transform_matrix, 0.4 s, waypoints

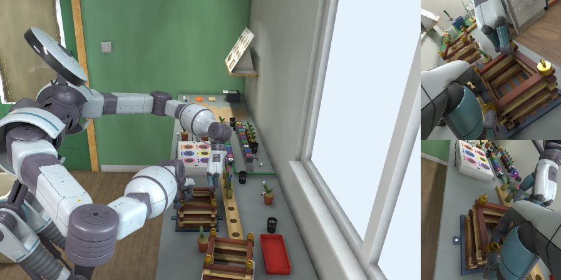R 570 -70 118, -1 -1 -100, 51 86 -1, 6, tips 22 39 133, 27 76 135, 9 54 81. L 699 62 117, 1 0 -100, 9 100 0, 6, tips 25 -39 133, 27 -77 135, 8 -55 80. Base. Camera 602 -1278 976, 5 91 -42, 100 -4 3
right matrix: -0.861 0.509 -0.008 0.570 0.509 0.861 -0.010 -0.070 0.001 -0.013 -1.000 0.118; gripper: 0.006; thumb: 0.022 0.039 0.133; index: 0.027 0.076 0.135; middle: 0.009 0.054 0.081
left matrix: -0.996 0.086 0.008 0.699 0.086 0.996 0.003 0.062 -0.008 0.004 -1.000 0.117; gripper: 0.006; thumb: 0.025 -0.039 0.133; index: 0.027 -0.077 0.135; middle: 0.008 -0.055 0.080
base: 0.000 0.000 0.000

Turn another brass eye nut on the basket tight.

right matrix: -0.402 0.916 -0.007 0.569 0.916 0.402 -0.008 -0.072 -0.005 -0.010 -1.000 0.117; gripper: 0.000; thumb: 0.026 0.048 0.129; index: 0.028 0.068 0.131; middle: 0.009 0.055 0.079
left matrix: -0.675 0.738 0.001 0.698 0.738 0.675 0.002 0.059 0.001 0.002 -1.000 0.117; gripper: 0.000; thumb: 0.025 -0.047 0.130; index: 0.028 -0.067 0.130; middle: 0.008 -0.056 0.079
